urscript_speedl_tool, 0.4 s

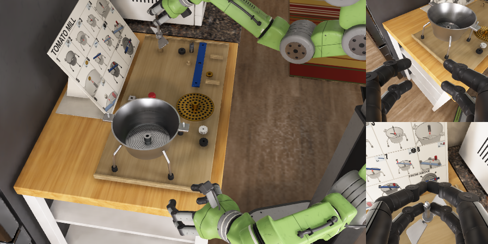R -93 767 1129, -66 65 37, 46 -3 89, 0, tips 18 -5 145, 18 5 145, -18 10 146, -18 -10 146. L 12 781 438, -51 58 64, 78 0 62, 44, tips 18 30 146, 18 -30 146, -18 -30 146, -18 30 146. Base. Camera 1003, 0 76 65, 100 0 0

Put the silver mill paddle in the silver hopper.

speedl(in_tool([-0.032, -0.243, -0.113, 0.55, -0.16, -0.44]), a=5) # right
rq_move(255) # right
set_thumb([0.000, 0.000, 0.000]) # right
set_index([0.000, 0.000, 0.000]) # right
set_middle([0.000, 0.000, 0.000]) # right
set_ring([0.000, 0.000, 0.000]) # right
speedl(in_tool([-0.001, 0.000, -0.001, 0.00, 0.00, 0.00]), a=5) # left
rq_move(165) # left
set_thumb([0.000, 0.000, 0.000]) # left
set_index([0.000, 0.000, 0.000]) # left
set_middle([0.000, 0.000, 0.000]) # left
set_ring([0.000, 0.000, 0.000]) # left
set_base([0.000, 0.000, 0.000])
